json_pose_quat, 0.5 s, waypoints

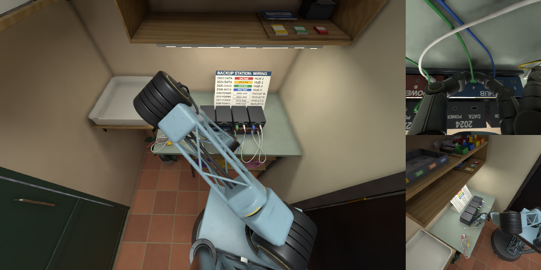R 578 258 43, 64 23 -73, -30 95 4, 4, tips 0 -16 175, 30 123 159, 0 11 177, -30 123 158. Base. Camera 8 224 898, 53 16 -83, 28 -96 0
{"arm": {"position": [0.578, 0.258, 0.043], "rotation": [0.360, -0.137, 0.920, 0.073], "gripper": 0.004, "thumb": [0.000, -0.016, 0.175], "index": [0.030, 0.123, 0.159], "middle": [0.000, 0.011, 0.177], "ring": [-0.030, 0.123, 0.158]}, "base": [0.000, 0.000, 0.000]}

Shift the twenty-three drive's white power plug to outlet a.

{"arm": {"position": [0.583, 0.261, 0.044], "rotation": [0.356, -0.137, 0.921, 0.072], "gripper": 0.009, "thumb": [0.000, -0.017, 0.176], "index": [0.030, 0.126, 0.157], "middle": [0.000, 0.015, 0.179], "ring": [-0.030, 0.125, 0.158]}}
